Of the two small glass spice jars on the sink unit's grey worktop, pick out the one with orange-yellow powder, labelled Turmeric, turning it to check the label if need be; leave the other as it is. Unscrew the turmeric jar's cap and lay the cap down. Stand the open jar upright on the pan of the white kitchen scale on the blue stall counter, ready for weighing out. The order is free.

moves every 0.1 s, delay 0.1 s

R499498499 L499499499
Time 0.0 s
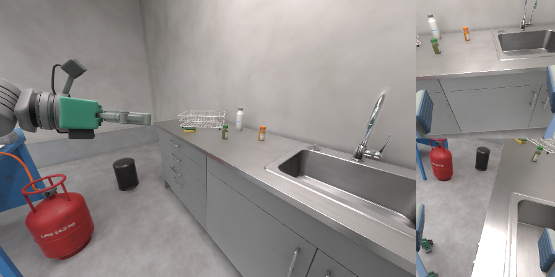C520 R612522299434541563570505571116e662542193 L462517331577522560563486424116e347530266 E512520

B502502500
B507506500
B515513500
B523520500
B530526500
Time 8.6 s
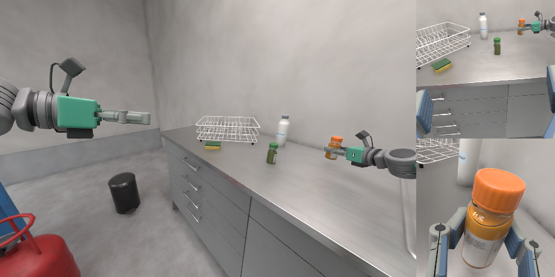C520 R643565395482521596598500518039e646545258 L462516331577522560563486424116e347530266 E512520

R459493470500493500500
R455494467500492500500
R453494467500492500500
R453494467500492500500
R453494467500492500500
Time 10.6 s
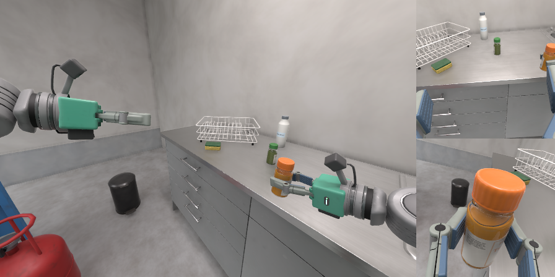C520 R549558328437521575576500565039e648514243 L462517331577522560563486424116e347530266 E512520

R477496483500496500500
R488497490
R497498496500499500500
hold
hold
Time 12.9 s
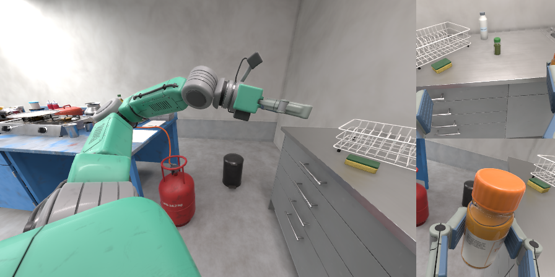C523 R598555260509521597600500491039e611509132 L557516325596522481483486402116e432529370 E562523

hold
hold
hold
hold
hold
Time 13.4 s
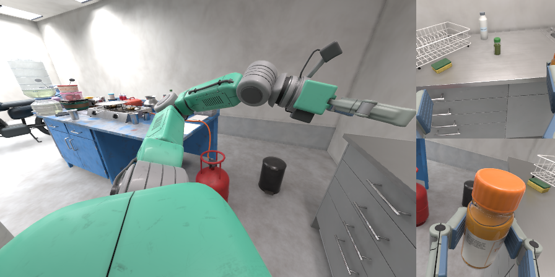C524 R603555238531521593595500469039e587509110 L577515311589522460462486409116e466528383 E575524

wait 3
B500503502
B500508504
B500513506
B500518508
B500522511
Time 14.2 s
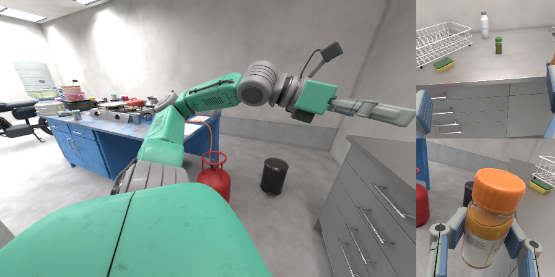C524 R603555238531521593595500469039e587509111 L577515311589522460462486408116e466528384 E575524

B500527514
B499531516
B499535518
B499539520
B499543522
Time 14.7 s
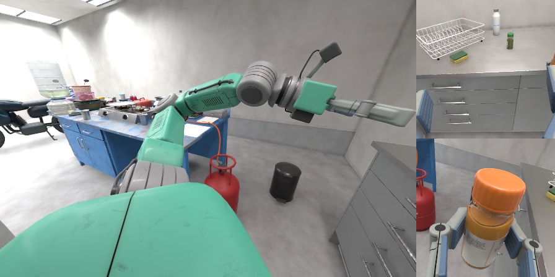C524 R603555239531521593595500469039e587508112 L577515311589522460462486409116e466529384 E575524

B499547524
B499551526
B499555528
B499558529
B498560531
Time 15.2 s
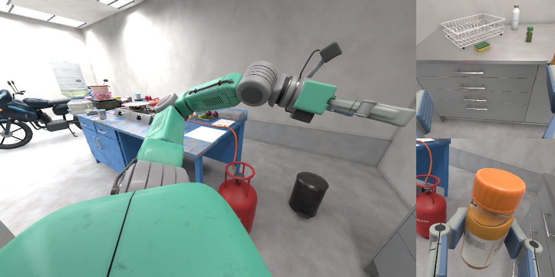C524 R603555239531521593595500469039e587508112 L577515311589522460462486409116e466529384 E575524

B498563533
B498566534
B498569534
B497571536
B497572537
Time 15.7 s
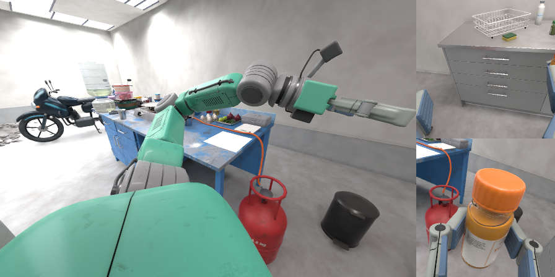C524 R603555238531521593595500469039e587508111 L577515311589522460462486409116e466529384 E575524

R498498501 B498574538
B498575538
B497575538
B497576539
B497576539
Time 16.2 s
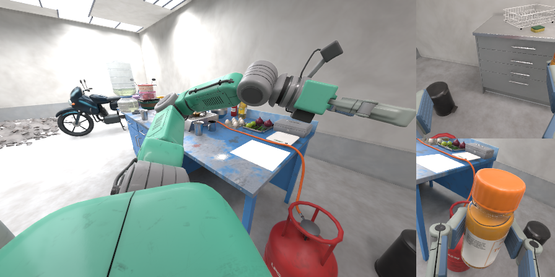C524 R603555238531521593595500469039e587509111 L577515311589522460462486409116e466528383 E575524

B497576539
B497576539
B498576539
B498575538
B497573537
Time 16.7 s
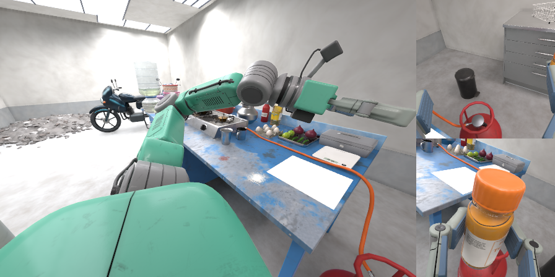C524 R603555238531521593595500469039e587509111 L577515311589522460462486409116e466528383 E575524

B497572537
B498570536
B498568535
B498565533
B498562532
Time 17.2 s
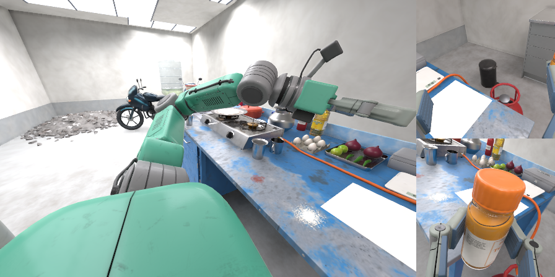C524 R603555238531521593595500469039e587508110 L577515311589522460462486409116e466528382 E575524

B498560531
B498557529
B499553527
B499549525
B499546524
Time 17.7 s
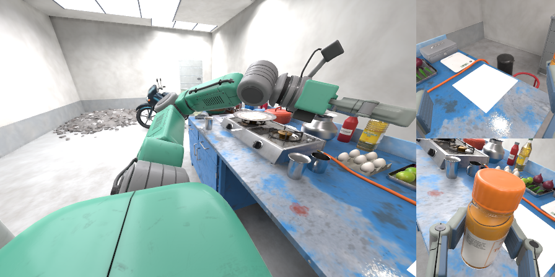C524 R603554238531521593595500469039e587509109 L578515310589522460462486409116e467528382 E575524

B499543522
B499539520
B499534517
B500529515
B500525513
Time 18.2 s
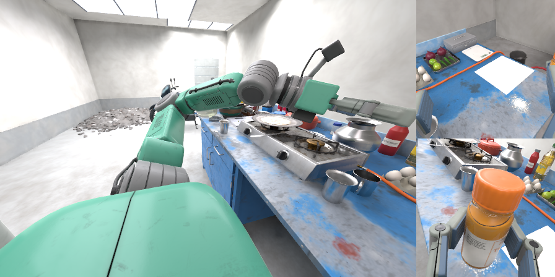C524 R603554238531521593595500469039e587509109 L578515310589522460462486409116e467528382 E575524

B500520511
B500516508
B500511505
B500506503
hold
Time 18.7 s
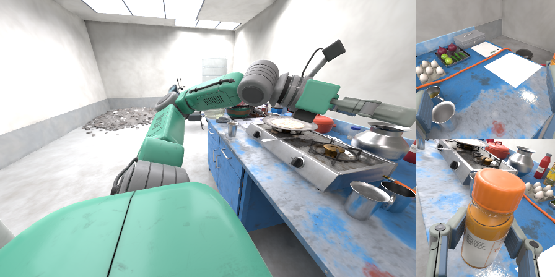C524 R603554237531521593595500469039e587509109 L578515310589522460462486409116e467527382 E575524

hold
hold
E490501
E469502
E439505
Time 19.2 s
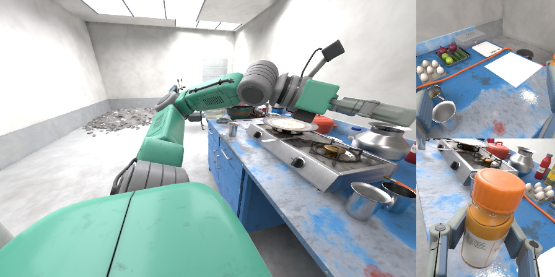C524 R603555238530521593595500469039e588509110 L577515311589522460463486408116e465528382 E575524

E408508
E380511
E358513
E344514
E338514
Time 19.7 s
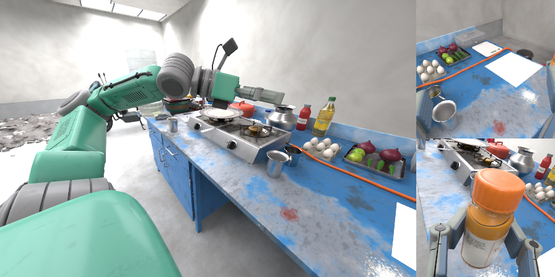C527 R585554285483521596598500517039e632507164 L528514336597522507510486401116e396527347 E547527

E340514
E351513
E370512
E397509
E429506
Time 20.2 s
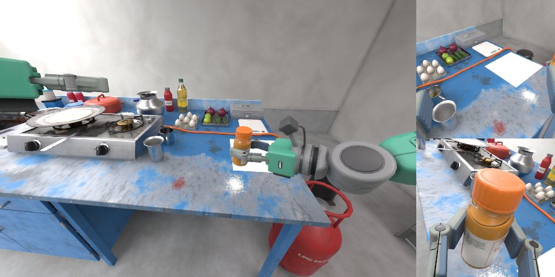C531 R516552327418521553554500584039e636506280 L439512320561522576579486441116e342526230 E499531

hold
hold
hold
hold
hold
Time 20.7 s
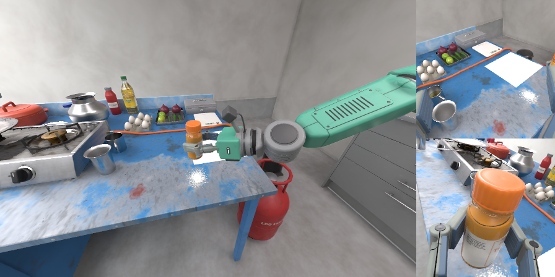C532 R491551327407521531532500595039e619505311 L418512302541522589591486462116e346525191 E485532

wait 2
B502502502
B510506508
B523512518
B536519528
B546524536
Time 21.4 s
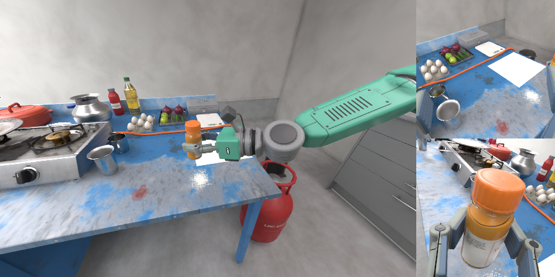C532 R490551328407520531532500595039e617505312 L418511302540522589592487462116e344525191 E485532

B551527540
B552528542
B549527540
B543522534
B532516525
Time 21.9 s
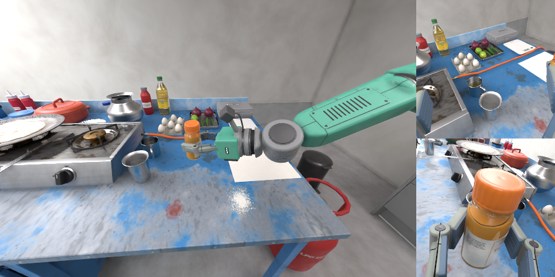C532 R490551327407521531531500595039e618505311 L418512302540522589591486462116e346526190 E485532

B519509516
hold
hold
hold
hold
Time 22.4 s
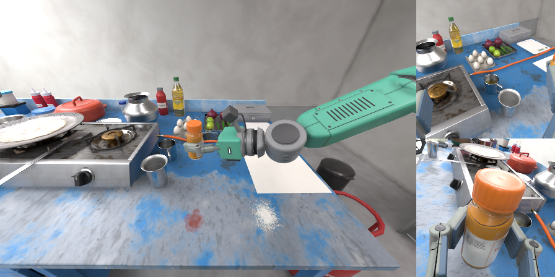C532 R492551327407521531532500595039e621506311 L419512302541521589591486462116e347524191 E485532

hold
hold
hold
hold
hold
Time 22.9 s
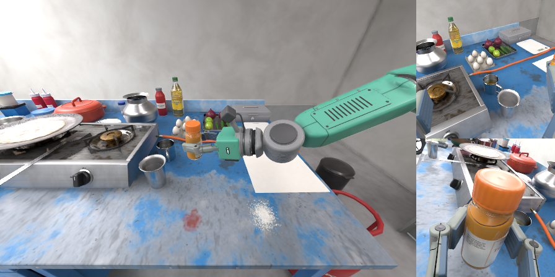C532 R491551327407521531532500595039e618505311 L418512302540522589591486462116e346525191 E485532

hold
R502506502500503500500 L509502503497500502460
R502515506500507500500 L518507509493500504460e504474519
R504525510500510500500 L529512516488501506460e509459532
R504531512500512500500 L536515520484502508500
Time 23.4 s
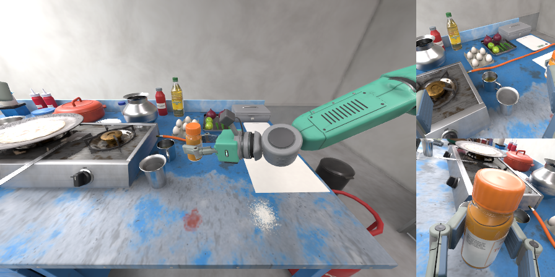C532 R491554329409521535536500593039e617506313 L421514304540527588592487463115e347520194 E485532

R504534513500514501500 L542517522482501510460
R505534513500514501500 L544517523482501510483
R505533513500514500500 L545518523481501510500
R504531512500513500500 L544517523481502511500e545459557
R502524509500510500500 L544518522481502511500e548469559
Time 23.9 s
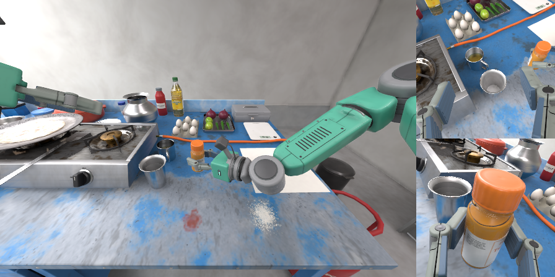C532 R492573336420521556557500582039e606517322 L442524316534560572593490464074e362490219 E485532

R502516506500507500500 L545519521481502510500e551478558
R502507502500504500500 L545520519481501510500e554485557
L544522517481501510500e555494556
L544524516481502510500e557501554
L543526515482502510500e558509552
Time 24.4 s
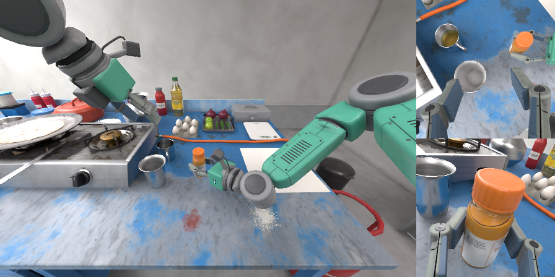C532 R493581339427521565566500575039e600523326 L465535328522587544593495465058e389478249 E485532

L541528514482502510500
L539530512483501509500
L536529510484501508500
L531526507487501507500
L522520504490501506500
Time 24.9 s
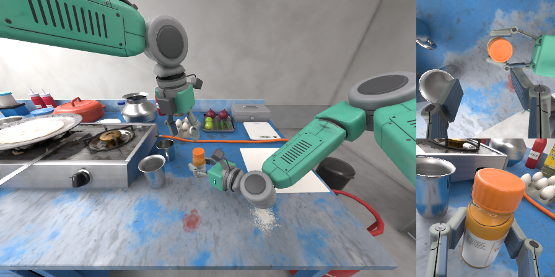C532 R493581339427521565566500575039e599523325 L487551335506599511593499463058e420487273 E485532

L514513502494500504500
R498498498 L507505501497500501500
hold
L498498498
hold
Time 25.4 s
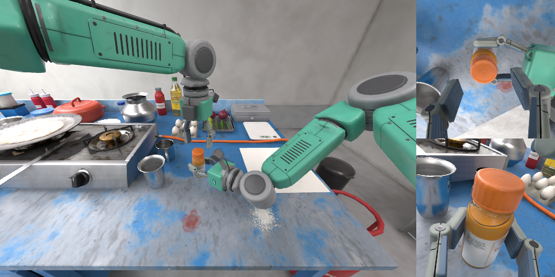C532 R492581338427521565566500575039e598523325 L494558337500600499592500462058e432494279 E485532

hold
hold
hold
R498498499 L498497498
hold
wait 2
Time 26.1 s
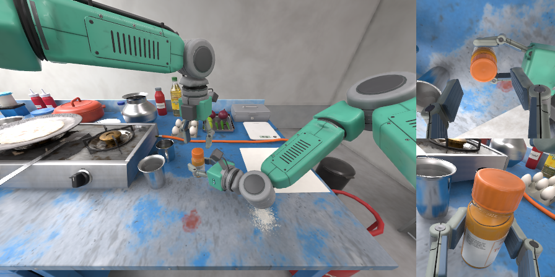C532 R492581339427521565566500575039e598523326 L494557337500600500592500462058e432493279 E485532

L499506498500500501495
L499513499
L499518499
L499517500
L499515499
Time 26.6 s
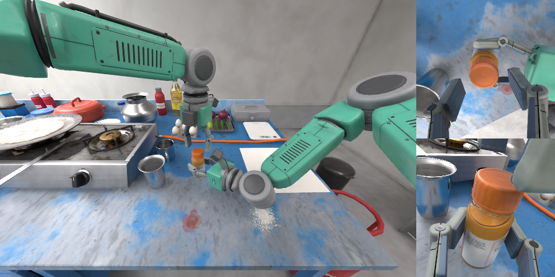C532 R492581339427521565566500575039e598523326 L494562337499600500592501462053e432495280 E485532

L499510499
L499505498
hold
hold
L499498499500500500460
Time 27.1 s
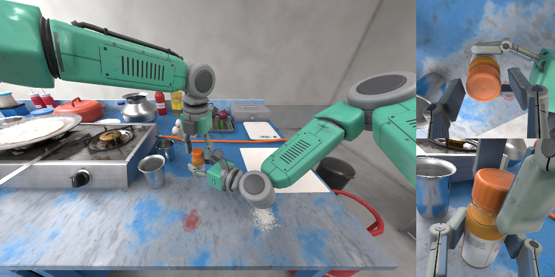C532 R492581339427521565566500575039e598523326 L494568337499600500592501462053e432497281 E485532

L499498499500500500460
R499499498 L499499499500500499460
hold
hold
L500498498501500500460
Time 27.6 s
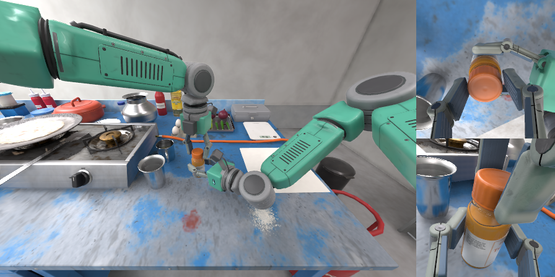C532 R492581338427521565566500575039e598523326 L493568337500600500592500462038e431497281 E485532

L500498498501500500490
L500498498500500500490
L499498499500498500490
L500498499500489500500
L500498498500477500500e505500500
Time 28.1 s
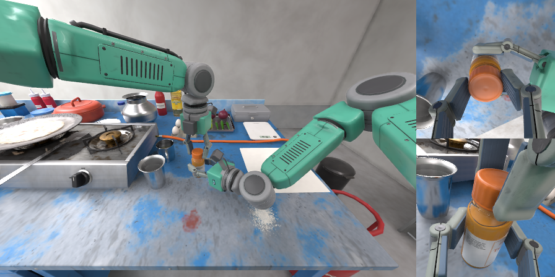C532 R492581338426520564566501575039e598524326 L493568337500600500593500464038e432497281 E485532

L500498498500463500500
L500498498501452500500
L500498498500447500500
L500498498500447500500
L500498498500447500500
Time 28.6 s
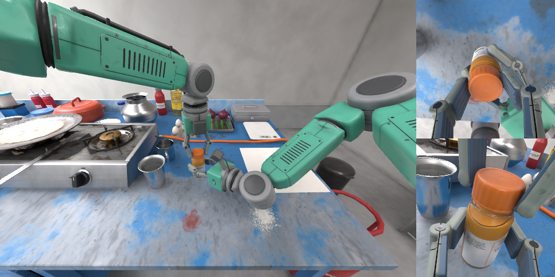C532 R492581338427521565566501575039e598524326 L494567337500600500592500540038e435492278 E485532

L500498498500446500500e514494495
L500498498500447500500
L500498498500447500500
L500498498499447500500
L500498498499447500500e511500498
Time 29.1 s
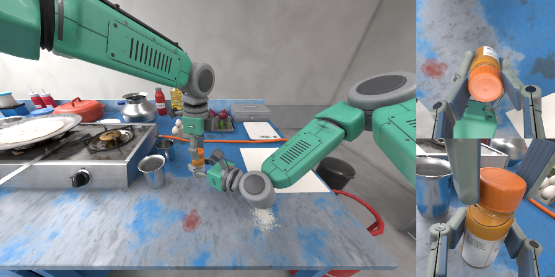C532 R492581338427521565566501575039e598523326 L493567337499600501517499598038e443486273 E485532

L500498498500447499500e504503502
L499498499500446499500e501503503
L499498498499446499500e502504503
L500498498499447499500e500505504
L500498498500447499500e499505504
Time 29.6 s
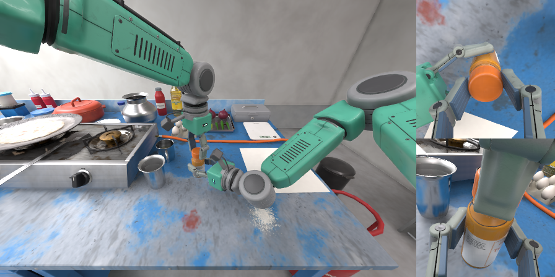C532 R492581338427522565566501575039e598523326 L493567337499600501427499569038e446485271 E485532

L500497499500447499500e500504503
L500498499500446499500e501504503
R499498499 L500498499500447499500e500503503
L500498498500447499500e499503503
L500498498500447498500e497505504
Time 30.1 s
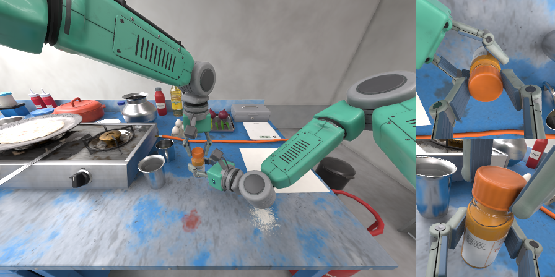C532 R492581339427521565566500575039e598523326 L493567337498600500403498478038e446485272 E485532

L500498498500446499500e497504503
L500498499501446499500e499503503
L500498499501447499500e499503503
L499498499501447499500e499504502
L499498499501446499500e500502501
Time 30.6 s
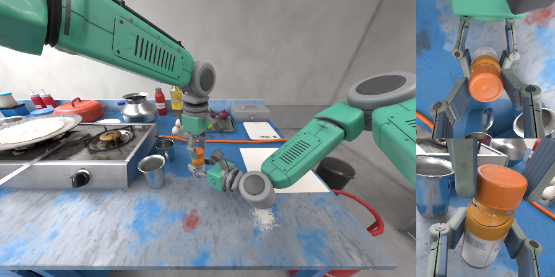C532 R492581339427521565566500575039e598523326 L494567337499600500465499406038e446485272 E485532

L499498498501448499500e501501501
L499498498500454500500e501503502
L499498498500463500500e501504503
L499495499500478500500
L499493499
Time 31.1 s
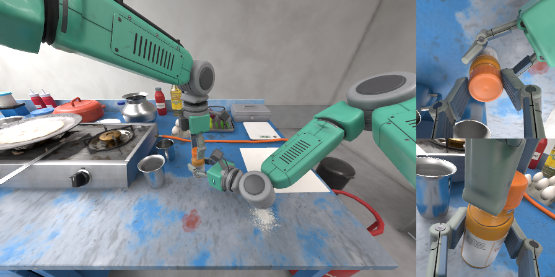C532 R492581338427521565566500575039e598523326 L493566337499600500544500410038e446485272 E485532

L499494498
hold
hold
hold
L500491499
L499485499
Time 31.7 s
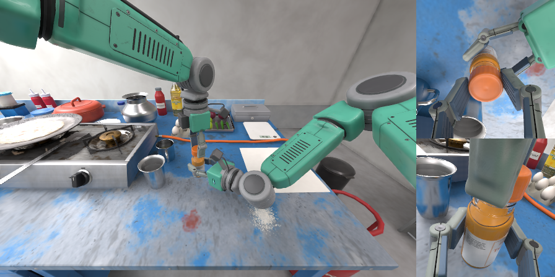C532 R492581339427521565566500575039e598523326 L493565337499600500546500411038e446484271 E485532

L499485499500502500500
R501498500 L498489499500505500500
R507498508 L497493500500508500500
R516498518 L497496501500510499500
R525498528500501500500e532498487 L497498501500511499500
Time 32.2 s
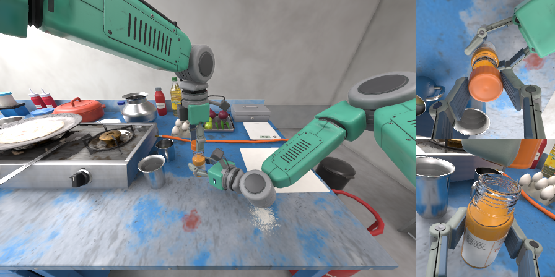C532 R493581340427521565566500575039e600523325 L493559338499600500540500408038e446483270 E485532

R532497535500503500500e536498484 L497498501500511500500
R535496538500506500500e533499484 L497498500500512500500
R535496539500509500500 L497499500501512500500
R535496539501511499500 L496500501501512500500
R535495540501513499500 L496500501500511500500e494508508
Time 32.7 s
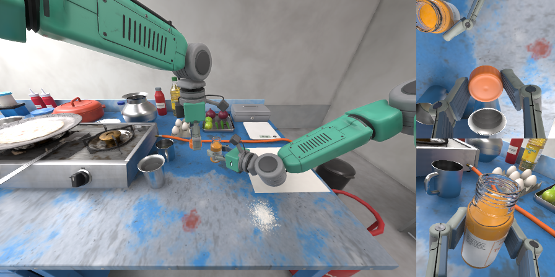C532 R509580359432521570572501569039e617522318 L492559339500600500520500402038e442484271 E485532

R536495540500513500500 L497502500500511500500
R535495539500513500500 L497506500500512500500
R536496539500512500500 L499513499500512500500
R536496539500511500500 L499519498500511500500
R536497540500510500500 L499522498500511500500
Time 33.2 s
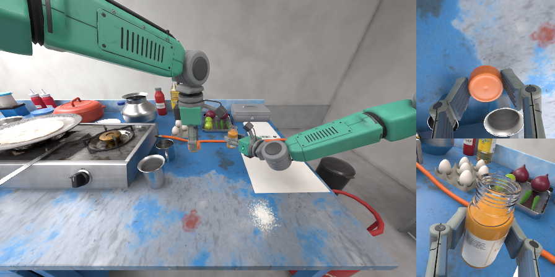C532 R529579381450521584586500551039e624523313 L491563340500600500498500400038e440487274 E485532

R535498539500509500500 L499523499500512499500
R535498539501509500500e501502500 L499523499500512499500
R535497539501509499500 L499523499501512500500
R535497539500509499500 L499522498501511500500
R536497538500509500500 L499522498500511500500e498517510
